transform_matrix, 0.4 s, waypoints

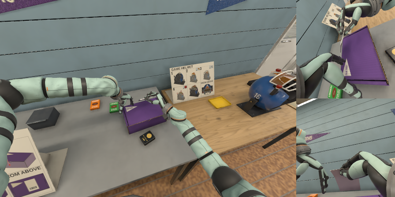R 591 102 189, 11 97 -22, 77 5 63, 0, tips 13 37 104, 18 43 105, 3 50 103. L 542 212 147, -16 7 -98, -90 40 17, 81, tips 13 10 103, 18 -88 105, 3 -89 106. Base. Head 9 35. Camera 145 15 599, 73 13 -67, 16 -99 -2
right matrix: -0.622 0.774 0.113 0.591 0.241 0.052 0.969 0.102 0.745 0.631 -0.218 0.189; gripper: 0.000; thumb: 0.013 0.037 0.104; index: 0.018 0.043 0.105; middle: 0.003 0.050 0.103
left matrix: -0.406 -0.900 -0.159 0.542 -0.914 0.400 0.071 0.212 0.000 0.174 -0.985 0.147; gripper: 0.081; thumb: 0.013 0.010 0.103; index: 0.018 -0.088 0.105; middle: 0.003 -0.089 0.106
base: 0.000 0.000 0.000
head: 0.158 0.611

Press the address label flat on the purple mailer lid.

right matrix: -0.646 0.757 0.097 0.585 0.224 0.066 0.972 0.097 0.729 0.650 -0.213 0.156; gripper: 0.001; thumb: 0.018 0.048 0.099; index: 0.017 0.032 0.101; middle: 0.003 0.048 0.102
left matrix: -0.406 -0.900 -0.159 0.556 -0.914 0.400 0.071 0.181 0.000 0.174 -0.985 0.136; thumb: 0.012 0.011 0.103; index: 0.018 -0.089 0.104; middle: 0.004 -0.089 0.105
